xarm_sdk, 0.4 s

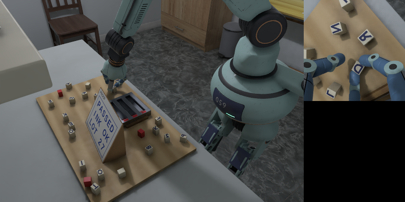R 377 -347 845, 2 -38 -92, -29 88 -37, 25, tips 0 -25 146, 16 9 147, -16 10 147. Base. Camera 723 435 1429, -45 -64 -62, -82 58 0
arm.set_servo_cartesian([377.2, -346.9, 845.3, -158.1, -5.4, -164.0])
arm.set_gripper_position(152)
arm.move_thumb(0.0, -25.4, 146.4)
arm.move_index(15.7, 8.6, 147.0)
arm.move_middle(-16.1, 9.9, 147.1)
base.move(0.0, 0.0, 0.0)

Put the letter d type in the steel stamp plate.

arm.set_servo_cartesian([381.7, -339.8, 862.6, -160.1, 0.7, -176.6])
arm.set_gripper_position(63)
arm.move_thumb(0.0, -25.2, 146.5)
arm.move_index(7.9, 8.3, 144.0)
arm.move_middle(-8.4, 9.7, 144.1)
base.move(0.0, -0.2, 0.0)
